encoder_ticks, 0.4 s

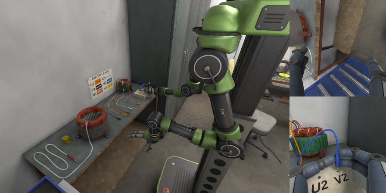R joints 31 5 63 107 -46 -30, 634 -457 876, 89 -46 -2, -46 -88 8, 6, tips 0 -13 128, 12 10 130, -12 11 130. L joints 0 -32 129 0 -98 0, 350 220 869, 64 0 -77, -77 0 -64, 126, tips 0 75 145, 12 -74 147, -12 -74 147. Torso joints 676. Base. Camera 101 746 1578, 32 -78 -53, -92 -38 0
2402,2109,2763,3266,1527,1709,6,0,-13,128,12,10,130,-12,11,130,2046,1689,3517,2048,936,2051,126,0,75,145,12,-74,147,-12,-74,147,676,0,0,2048

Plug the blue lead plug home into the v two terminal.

2402,2118,2736,3281,1522,1686,0,0,-6,124,12,4,126,-12,6,127,2045,1690,3517,2048,936,2052,126,0,75,145,12,-74,147,-12,-74,147,676,0,0,2048
